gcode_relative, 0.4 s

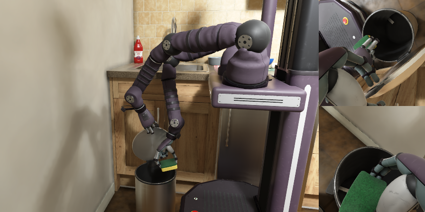R 386 -144 407, -25 12 -96, 94 25 -22, 73, tips 16 -3 140, 24 85 141, 7 84 141, -9 32 69, -22 32 62. L 512 -216 604, -11 -80 -59, 47 -56 68, 35, tips 15 -15 139, 23 -65 141, 7 -65 140, -9 -33 70, -22 -32 62. Camera 229 1070 1098, 16 -95 -27, -98 -17 1

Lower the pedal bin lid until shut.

T1 G91 G1 X30.9 Y0.8 Z-45.0 A-0.3 B-0.8 C-4.4 S57.5
T2 G91 G1 X-1.8 Y2.3 Z-2.7 A0.0 B0.0 C0.0 S24.8
T2 M100 (thumb) 0.4 -6.7 0.0
T2 M100 (index) 0.0 3.3 0.0
T2 M100 (middle) 0.0 3.1 0.0
